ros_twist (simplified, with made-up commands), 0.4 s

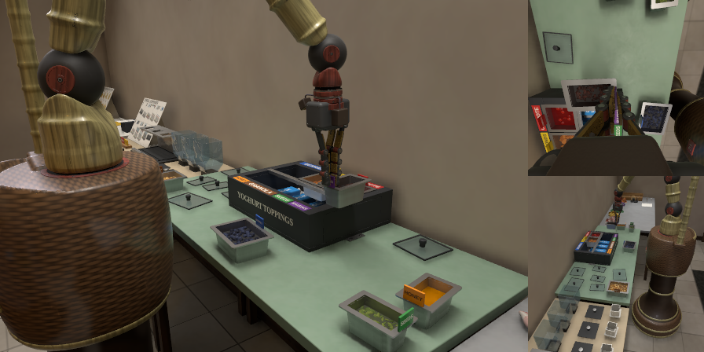R 506 -279 209, 2 -1 -100, -100 -3 -2, 3. Base. Camera -120 -944 491, 53 80 -29, 83 -56 -3

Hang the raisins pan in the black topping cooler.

twist: {linear: {x: 0.030, y: 0.196, z: -0.002}, angular: {x: 0.01, y: -0.01, z: -0.07}}
gripper: {position: 0.000}
cmd_vel: {linear: {x: 0.000, y: 0.000}, angular: {z: 0.000}}
